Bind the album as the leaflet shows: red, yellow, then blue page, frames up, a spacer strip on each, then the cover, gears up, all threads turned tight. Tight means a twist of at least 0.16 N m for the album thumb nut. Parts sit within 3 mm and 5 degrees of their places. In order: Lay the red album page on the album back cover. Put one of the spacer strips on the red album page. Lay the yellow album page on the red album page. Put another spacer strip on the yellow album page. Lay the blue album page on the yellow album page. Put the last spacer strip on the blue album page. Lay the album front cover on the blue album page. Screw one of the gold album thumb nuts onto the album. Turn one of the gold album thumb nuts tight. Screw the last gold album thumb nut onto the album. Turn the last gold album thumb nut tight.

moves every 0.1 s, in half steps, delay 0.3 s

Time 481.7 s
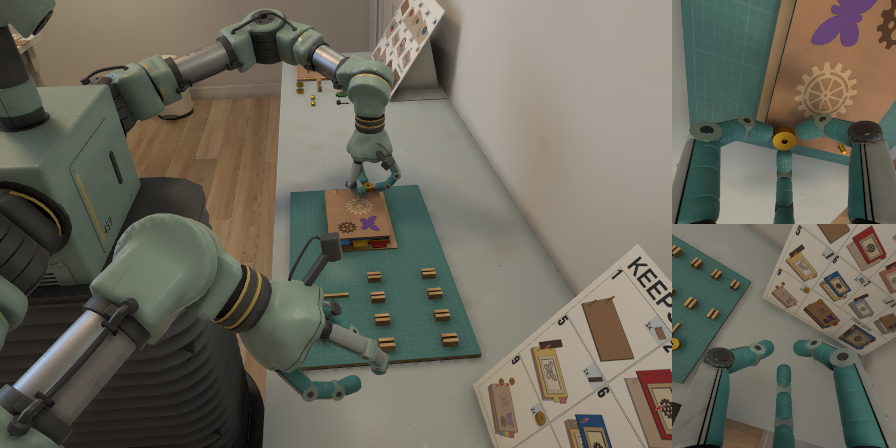C538 R505613332570571505507501400027t500478646i518510646m481511646e424585273 L515649471500600500455500411028t500523631i519488632m481490632e461579516

L498498502500358500500i501500501m499499501
L498498502500358500500e501526504
L498496502500358500500
L498498502500358500500
L498498502500358500500
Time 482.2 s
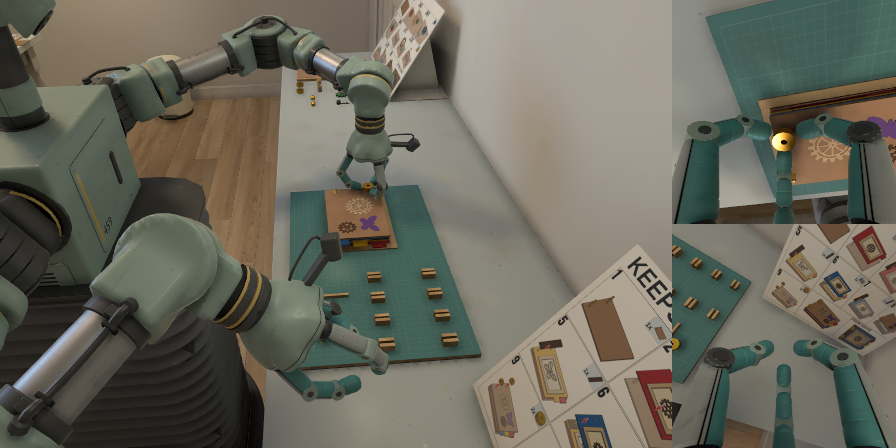C538 R505613332570571505507501400027t500478646i518510646m481511646e424585273 L516649471500600500560500420031t500524632i520488633m480489632e461582517

L498498502500358500500
L498498500500358500500
L498498500500358500500
L498498502500358500500
L498498502500358500500
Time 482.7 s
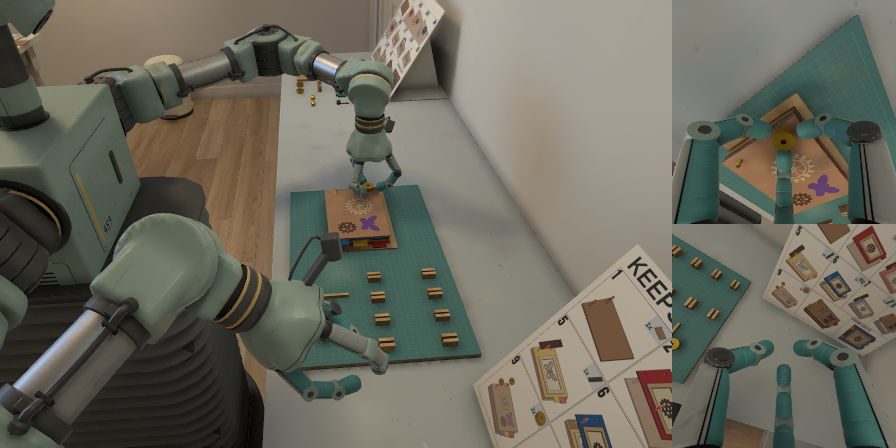C538 R505613332570571505507501400027t500478646i518510646m481511646e424585273 L516649472500600500598500518031t500524632i520488633m480488633e462587518

L498498502498358502500
L498498500498358502500
L498498502500358500500
L498498502500360500500
L498498502500360500500
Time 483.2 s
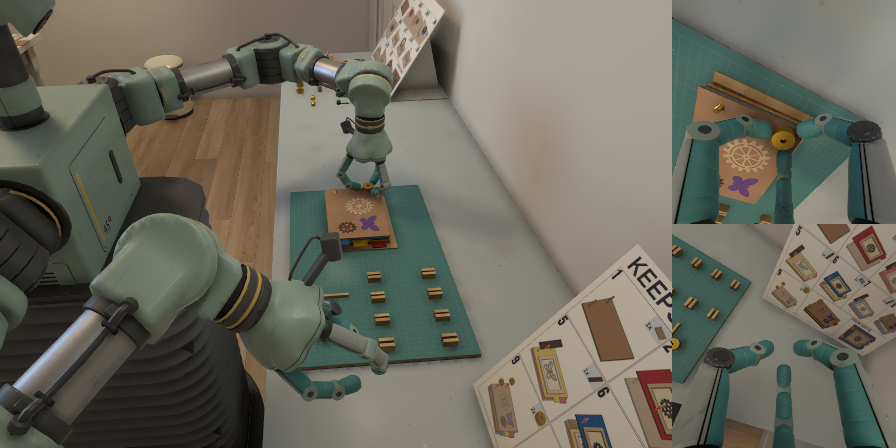C538 R505613332570571505507501400027t500478646i518510646m481511646e424585273 L516649472500600499528501596031t500524632i520488633m480488633e462592518

L498498502500358502500
L498498500500360502500
L498498500500376500500
L498498500500398500500
L498498502500436500500
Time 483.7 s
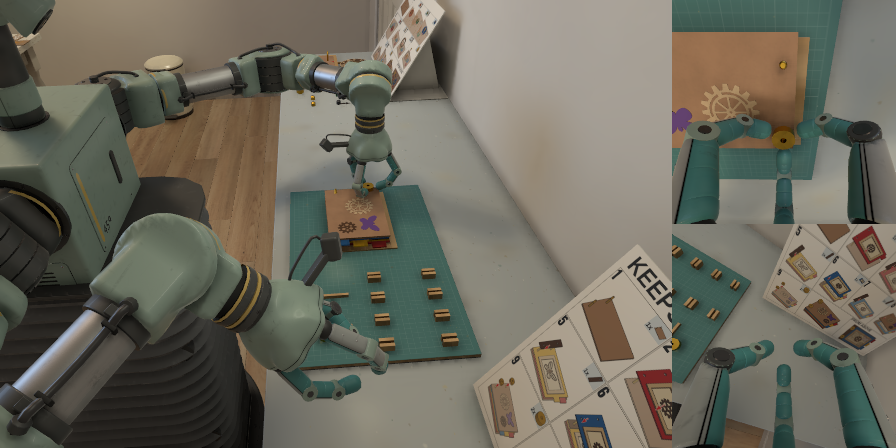C538 R505613332570571505507501400027t500478646i518510646m481511646e424585273 L516649472500600499427500568031t500524632i520488633m480488633e462598517

L498498502500470500500
hold
hold
hold
L498498502500502500500t500495500i495503500m504502500
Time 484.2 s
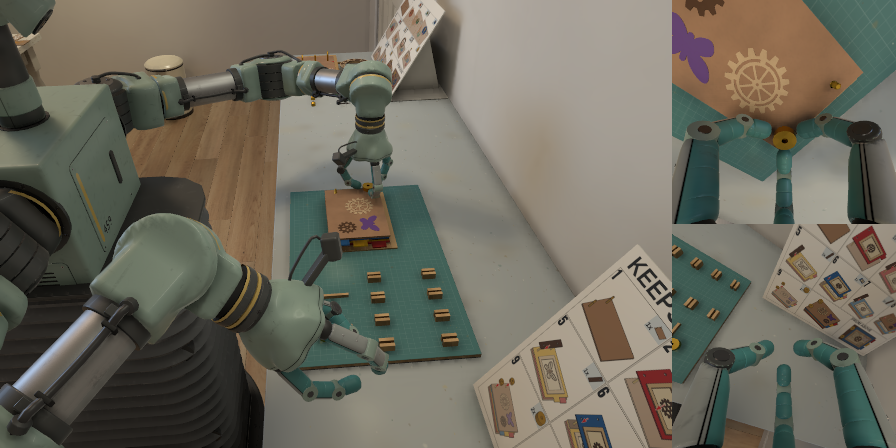C538 R505613332570571505507501400027t500478646i518510646m481511646e424585273 L516649471500600499404500527031t500524632i520488633m480488633e462601517

L498498502500504500500
L498498502500506500500t500495500m504502500
L498498502500508500500t500496500i495503500m504502500
L498498502500508500500t500502500i500500499m504502500
L500498502500512500500t500501500i499501499m501500500
L500498502500536500500t500497498i495503496m504502497
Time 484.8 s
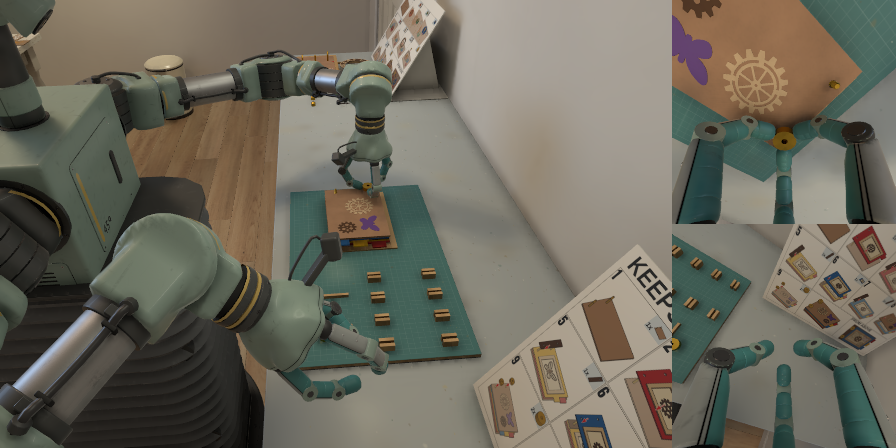C538 R505613332570571505507501400027t500478646i518510646m481511646e424585273 L515649471500600500405500530021t500519633i516490633m484491633e462601517

L498498502500566500500t500494497i491505495m507504495
L498498502498600498500t500493496i492505495e500486502
L498496502498622498500
L498496502500636498500t500495497
L498496502500640500500t500494497i492506495m508504495
